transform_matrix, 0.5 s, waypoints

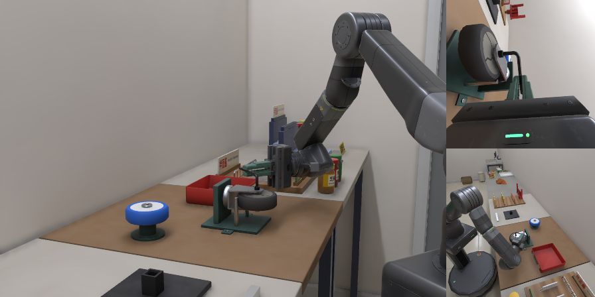R 609 138 129, -5 100 0, 0 0 100, 6. Base. Camera -367 689 375, 89 -43 -17, -44 -90 -1
matrix: -0.999 0.005 -0.046 0.609 -0.046 0.001 0.999 0.138 0.005 1.000 -0.001 0.129; gripper: 0.006
base: 0.000 0.000 0.000

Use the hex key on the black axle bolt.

matrix: -0.949 -0.004 -0.315 0.610 -0.315 0.000 0.949 0.156 -0.004 1.000 -0.001 0.128; gripper: 0.000
